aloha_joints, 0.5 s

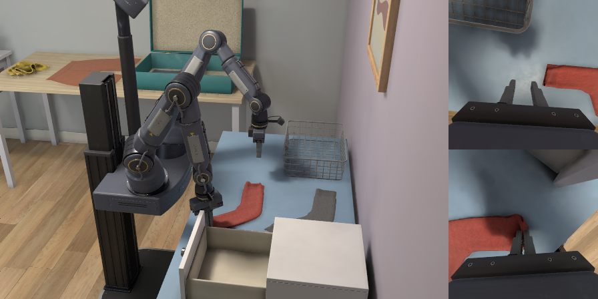R joints -11 35 -26 136 -24 6 66, 312 -230 795, 6 5 -100, -79 -60 -7, 4. L joints -15 33 -6 105 -22 47 29, 448 157 897, 0 0 -100, 6 -100 0, 33. Torso joints 501. Base. Camera 649 -1666 1892, -17 87 -47, 98 18 -1
[-0.254, 0.581, -0.112, 1.838, -0.392, 0.819, 0.504, 0.30, -0.192, 0.606, -0.445, 2.380, -0.422, 0.098, 1.161, 0.03, 0.501, 0.000, 0.000, 0.000]

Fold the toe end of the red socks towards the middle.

[-0.254, 0.581, -0.112, 1.835, -0.391, 0.824, 0.503, 0.30, -0.201, 0.640, -0.435, 2.355, -0.408, 0.103, 1.173, 0.00, 0.500, 0.000, 0.000, 0.000]
